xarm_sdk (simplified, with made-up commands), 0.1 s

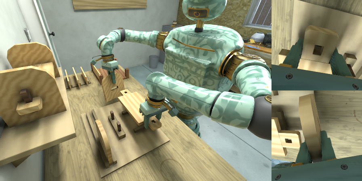R 451 -224 147, -3 20 -98, 19 -96 -21, 16. L 413 130 102, 0 -5 -100, 100 -1 0, 48. Base. Camera 682 455 555, -41 -72 -56, -87 50 0
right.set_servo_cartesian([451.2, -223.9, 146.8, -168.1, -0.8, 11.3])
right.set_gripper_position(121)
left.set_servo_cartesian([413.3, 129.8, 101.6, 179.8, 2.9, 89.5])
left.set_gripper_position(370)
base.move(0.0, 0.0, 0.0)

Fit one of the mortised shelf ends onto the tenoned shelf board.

right.set_servo_cartesian([427.9, -220.8, 145.2, -166.9, -0.4, 1.1])
right.set_gripper_position(0)
left.set_servo_cartesian([412.9, 129.9, 102.8, 179.8, 3.6, 89.5])
left.set_gripper_position(292)
base.move(0.0, -0.1, 0.0)
